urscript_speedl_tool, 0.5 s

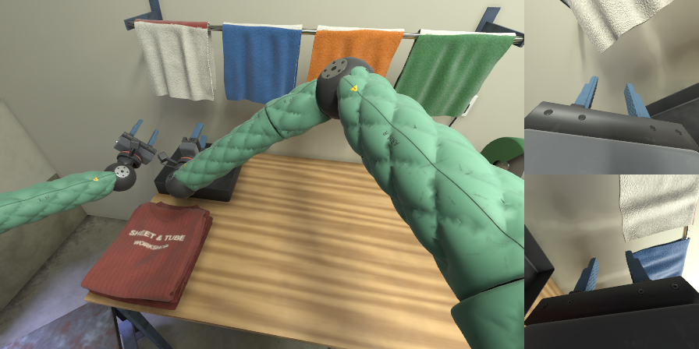R -204 438 707, 14 -24 96, -3 -97 -24, 49. L -400 439 736, 13 -24 96, 68 73 9, 48. Base. Head 0 41. Camera 1507, 0 66 75, 100 -1 0

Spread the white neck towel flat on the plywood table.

speedl(in_tool([0.007, -0.001, 0.042, -0.42, 0.00, -0.01]), a=5) # right
rq_move(135) # right
speedl(in_tool([-0.002, -0.001, 0.042, 0.35, 0.25, 0.56]), a=5) # left
rq_move(133) # left
set_base([0.000, 0.000, 0.000])
set_head([0.00, 0.00])
